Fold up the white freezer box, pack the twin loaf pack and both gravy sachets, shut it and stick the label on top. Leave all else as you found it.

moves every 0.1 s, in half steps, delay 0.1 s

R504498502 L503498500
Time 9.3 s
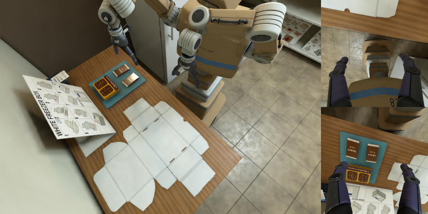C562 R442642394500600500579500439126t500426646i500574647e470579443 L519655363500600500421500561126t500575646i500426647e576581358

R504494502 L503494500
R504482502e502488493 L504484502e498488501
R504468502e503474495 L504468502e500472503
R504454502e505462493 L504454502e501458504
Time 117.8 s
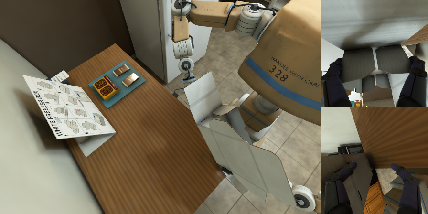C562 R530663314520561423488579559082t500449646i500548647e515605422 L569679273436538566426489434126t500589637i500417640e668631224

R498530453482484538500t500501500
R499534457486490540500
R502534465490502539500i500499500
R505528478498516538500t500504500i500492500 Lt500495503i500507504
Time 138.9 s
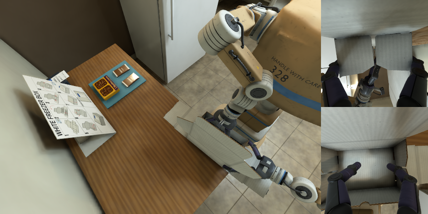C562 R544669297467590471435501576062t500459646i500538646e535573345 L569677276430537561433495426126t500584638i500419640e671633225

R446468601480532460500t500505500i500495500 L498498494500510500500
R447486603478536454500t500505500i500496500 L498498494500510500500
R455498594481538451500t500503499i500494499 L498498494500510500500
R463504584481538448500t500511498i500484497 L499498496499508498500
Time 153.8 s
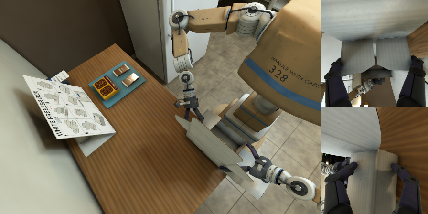C562 R527672304514552416455579542082t500450646i500549647e514614416 L567678275445562556427496432126t500588638i500419642e659622223

R502506499503510513500t500503501i500499500e495496488 Lt500487507i500518507
R503510495503518523500t500506501i500492500 Li500517507
R504510492504526530500i500491500
R504512492505530535500t500507500i500491500
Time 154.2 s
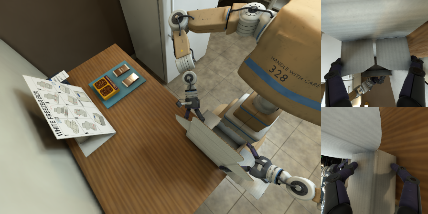C562 R526673304504554416452575545079t500451646i500547647e514614414 L567678275445562556427496432126t500588638i500418642e659622223

R505514493508530538500t500507500i500493500
R505516493511524535500t500507500 Li500516507
R505518493517518530500t500508499i500494499
R505518496523508525500t500509499i500493499
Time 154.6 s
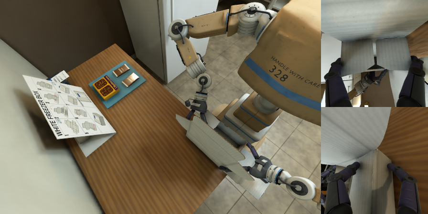C562 R526676302476555420445560558065t500457646i500539647e514621407 L567678275444562556427496432126t500589638i500418642e659622223

R504518499528502521500
R503516500531498519500t500507500i500492500
R501516502532498517500t500508500i500490499
R498514504531500519500t500508499i500488498
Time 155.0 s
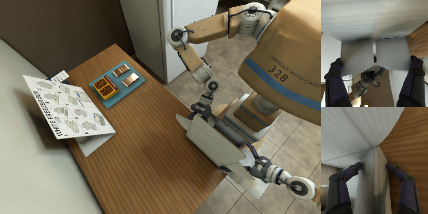C562 R527679301465563430438540567054t500464645i500534646e512620395 L567678275444562556427496432126t500588638i500417641e659622223

R498514504532500520500t500509499i500487498
R497512503531500521500t500509499i500486498e524478369
R494508502528502518500t500509499i500486498e530462379
R493504504520504515500t500509499i500485497e525460410
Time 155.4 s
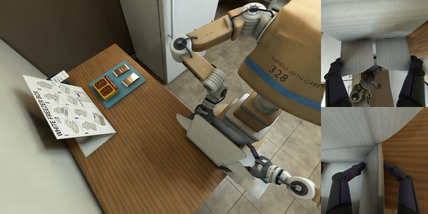C562 R526682302457570443433518572038t500472645i500527645e514616373 L568678275444561556427495432126t500588638i500416641e659622223

R492502506513504510500t500509498i500484496e520470445
R495500507509502508500t500510498i500483496e511480466
R495498507t500510497i500483495e508482481
R495498507500502500500t500510497i500484495e497484503
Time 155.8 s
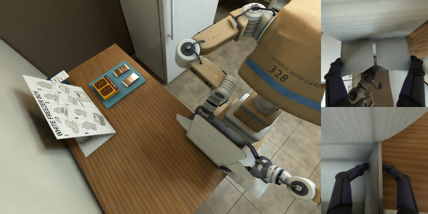C562 R525683303451572450433505574021t500480644i500518644e518610361 L568678275444561556427495432126t500588638i500416641e659622223

R495496507495502497500t500511497i500483494e486490524
R495496509492500494500t500512497i500483494e477496545
R495496509488500492500t500514495i500482493e476504559
R495496509487500490500t500515494i500481492
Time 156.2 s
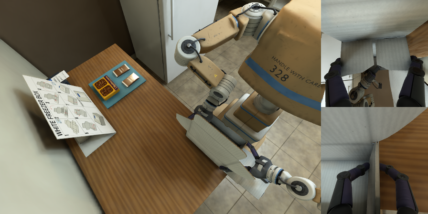C562 R524683304452572450433507574016t500482645i500514644e517608363 L568678275444561556427495432126t500588638i500416641e659622223

R495494509486500493500t500517493i500481492
R496494508489500496500t500518492i500481492
R498492507492500496500t500520492
Rt500521491i500481492
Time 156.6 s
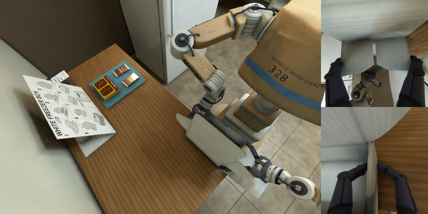C562 R523684305456571445434516573012t500482645i500511643e513609373 L567678275444561556426495432126t500588638i500416641e659622223

Ri500480491
Rt500521490i500479490
Rt500522489i500478489
hold
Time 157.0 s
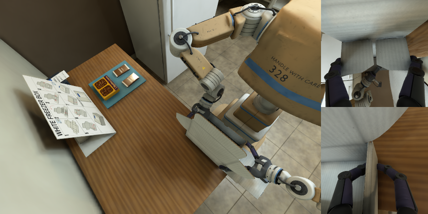C562 R523683305457570444434518573011t500483645i500511643e512609376 L567678275445561556426495433126t500588638i500416641e659622223

Rt500524488i500476488
Rt500518492i500481492
R500492503t500506498i500493498
R500490503t500503499i500499501
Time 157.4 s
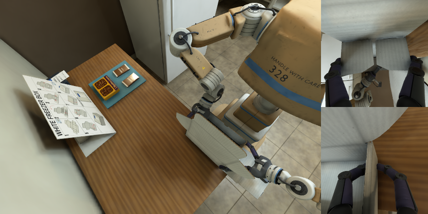C562 R523683305457570444434518573011t500483645i500510643e512609376 L567678275445562556426495433126t500588638i500416641e659622223

Rt500517493i500481492
Rt500530484i500466478
Rt500534481i500462473
Ri500462473
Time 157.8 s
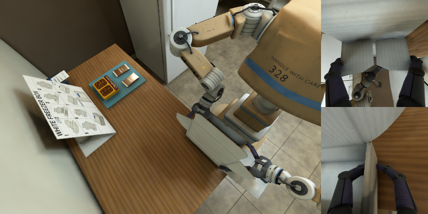C562 R523683306457570444434518573009t500483645i500509643e512609376 L567678275445562556426495433126t500588638i500416641e659622223

Ri500463474
hold
Ri500464475
hold
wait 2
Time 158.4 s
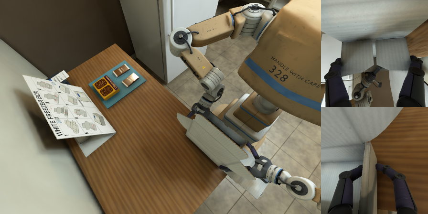C562 R522683306457570444434518573006t500485645i500508642e512609376 L567678275445562556426495433126t500588638i500416641e659622223

hold
R503494503
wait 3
R504496502503500503500t500525486i500470481
R506498501508500506500t500520491i500477488
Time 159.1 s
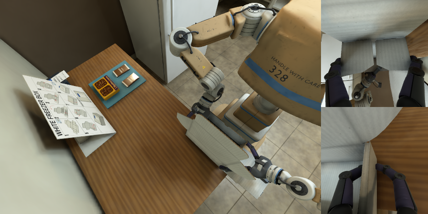C562 R522682306457570444434517573006t500485645i500508642e512608376 L567678275445562556426495433126t500588639i500416641e659622223

R507500499515500511500t500514494i500485493e520484427
R507500499517500514500t500510496i500490496e533472408
R506498501517500514500t500508497i500492497
R504498502513500510500t500506498i500494498e528478443
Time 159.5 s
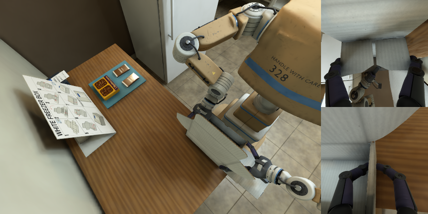C562 R523683306451571450432505573008t500485645i500509644e516605364 L567678275445562556426495433126t500588639i500416641e659622223

R503502503508500506500t500505498i500495498
R501510502t500502499i500499500e512492480
R501514502t500501500i500501501e507498489
R503516503501502502500e505502488
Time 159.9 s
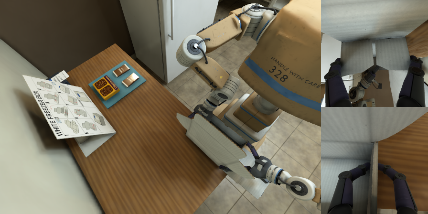C562 R523684306449572453432499573010t500483645i500510644e520602356 L568678275445562556426495433126t500588639i500416641e659622223

R503520503i500499500e510504484
R501522502501502504500t500503499e510510481
R498524501t500504499i500497499e512516480
R498526501
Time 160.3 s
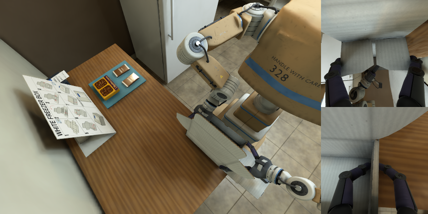C562 R524685306450574455432499573010t500484645i500512645e520599355 L568678275445562556426495433126t500588639i500416641e659622223

R498524501496502508500t500503499i500496499
Ri500497499
Rt500500499i500499500
R496522501t500499500i500500499
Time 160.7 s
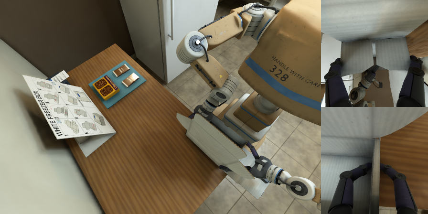C562 R524685306452575455431499572009t500486645i500512645e520599355 L568678275445562556426495433126t500588639i500416641e659622223

R496522501495504512500i500500499
R496524501i500499500
R494526499496504514500i500499500
hold
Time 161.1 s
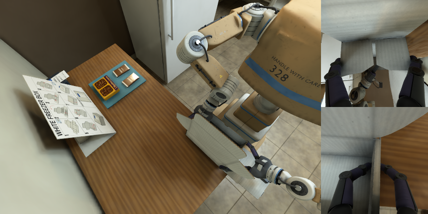C562 R524685306452576456431498572011t500485645i500513646e520599355 L568678275445562556426495433126t500588639i500416641e659622223

R493528501
R493526501t500496501i500502500
R493522501
R493516501t500496500i500502499e527520457
